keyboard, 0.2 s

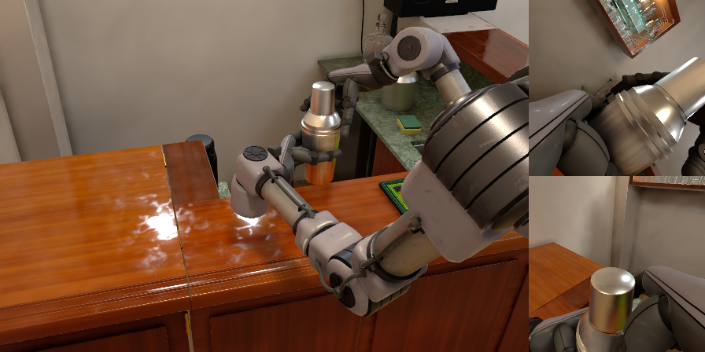R 127 531 981, -42 87 -26, -55 -2 83, 96, tips 15 -12 123, 26 105 124, 5 106 125, -11 40 66, -27 37 60. L 138 593 981, 96 -1 27, 27 0 -96, 49, tips 15 -14 124, 23 -80 125, 5 -77 125, -14 -78 121, -35 -82 109. Base. Camera 757, 0 57 83, 100 -1 0

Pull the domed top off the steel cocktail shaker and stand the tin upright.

R> a3 f6 s2 L> x15
